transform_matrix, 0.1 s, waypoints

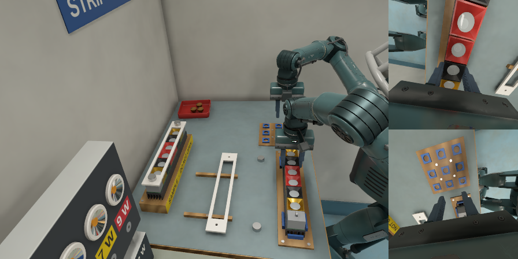R 315 -289 133, 0 -1 -100, -100 8 0, 40. L 312 -94 67, 1 -1 -100, 100 -7 1, 42. Base. Camera 440 645 715, 19 -81 -56, -98 -15 -12
right matrix: -0.077 -0.997 0.000 0.315 -0.997 0.077 -0.012 -0.289 0.012 -0.001 -1.000 0.133; gripper: 0.040
left matrix: 0.070 0.997 0.007 0.312 0.997 -0.070 -0.012 -0.094 -0.011 0.008 -1.000 0.067; gripper: 0.042
base: 0.000 0.000 0.000

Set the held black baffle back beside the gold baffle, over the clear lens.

right matrix: -0.078 -0.997 -0.002 0.316 -0.997 0.078 -0.011 -0.290 0.011 0.001 -1.000 0.132
left matrix: 0.074 0.997 0.003 0.312 0.997 -0.074 -0.003 -0.094 -0.003 0.003 -1.000 0.047; gripper: 0.032
base: 0.000 0.001 0.000
